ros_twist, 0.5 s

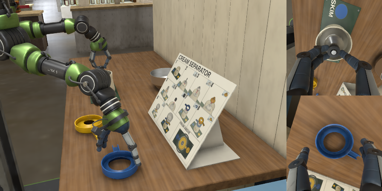R 368 -511 60, 0 1 -100, -58 81 0, 126, tips 0 -76 145, 12 74 147, -12 74 146. L 437 172 146, 0 0 -100, 100 10 0, 22, tips 0 21 145, 12 -21 147, -12 -16 146. Base. Camera 244 -1206 545, 27 88 -39, 95 -31 -4

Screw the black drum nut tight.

right_twist: {linear: {x: 0.000, y: 0.000, z: 0.000}, angular: {x: 0.00, y: 0.00, z: 0.00}}
right_gripper: {position: 0.126}
right_thumb: {thumb_x: 0.000, thumb_y: 0.000, thumb_z: 0.000}
right_index: {index_x: 0.000, index_y: 0.000, index_z: 0.000}
right_middle: {middle_x: 0.000, middle_y: 0.000, middle_z: 0.000}
left_twist: {linear: {x: 0.000, y: 0.003, z: 0.000}, angular: {x: -0.02, y: 0.01, z: 0.55}}
left_gripper: {position: 0.027}
left_thumb: {thumb_x: 0.000, thumb_y: 0.023, thumb_z: 0.006}
left_index: {index_x: 0.000, index_y: -0.026, index_z: 0.007}
left_middle: {middle_x: 0.000, middle_y: -0.013, middle_z: 0.003}
cmd_vel: {linear: {x: 0.000, y: 0.000}, angular: {z: 0.000}}
